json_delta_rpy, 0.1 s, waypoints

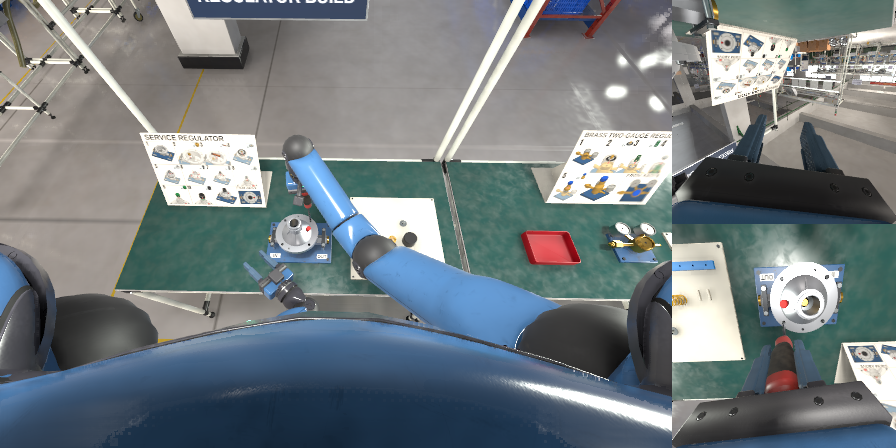R 536 104 237, 0 0 -100, -15 99 0, 30. L 346 257 176, 65 76 3, -75 63 22, 49. Base. Camera 93 1 942, 45 1 -89, 2 -100 0

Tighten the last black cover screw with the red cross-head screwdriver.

{"right": {"position": {"x": -0.7, "y": 2.1, "z": 1.2}, "rotation": {"roll": -0.4, "pitch": 0.2, "yaw": 39.4}, "grip": 0.01}, "left": {"rotation": {"roll": 0.2, "pitch": -0.1, "yaw": 0.0}}, "base": {"forward": 0.1, "left": 0.1, "turn_left": 0.0}}
